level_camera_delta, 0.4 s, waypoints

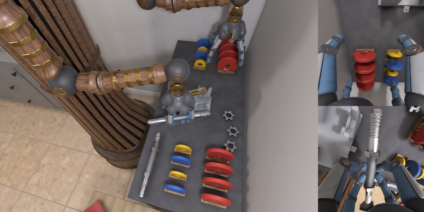R 24 719 396, 1 100 -9, -55 -7 -83, 31, tips 0 -27 176, 24 6 175, 4 23 174, -25 -6 175. L 293 664 753, 0 100 -1, -86 0 -50, 195, tips 0 110 179, 110 0 179, 0 -110 179, -110 0 179. Base. Camera 1621, -8 84 54, 100 9 0

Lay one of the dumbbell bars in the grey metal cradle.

R578469575500415500485t500514492i483485491m491483490r518513490 L501501500 B500500500
